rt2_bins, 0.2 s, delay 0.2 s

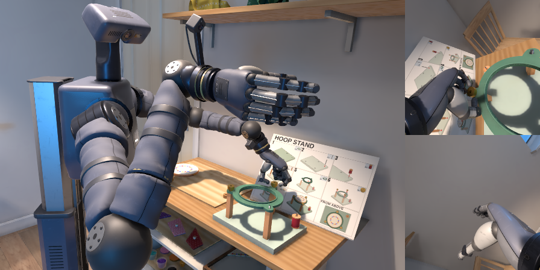R 428 -469 555, 99 -13 0, -13 -99 -7, 96, tips 15 -12 123, 21 106 124, 4 106 125, -13 107 122, -28 104 102. L 613 70 133, -1 0 -100, -90 44 1, 19, tips 17 -23 106, 17 -71 108, 6 -44 73, -10 -41 62, -21 -39 57. Base. Camera 227 -932 600, 11 96 -26, 99 -10 4

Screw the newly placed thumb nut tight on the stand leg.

0 128 128 128 128 128 128 0 128 128 128 128 128 128 128 128 128 128 128 128 128 128 128 128 128 128 129 127 215 204 128 128 128 128 128 128 128 128 128 128 128 129 128 128 128 128 128 128
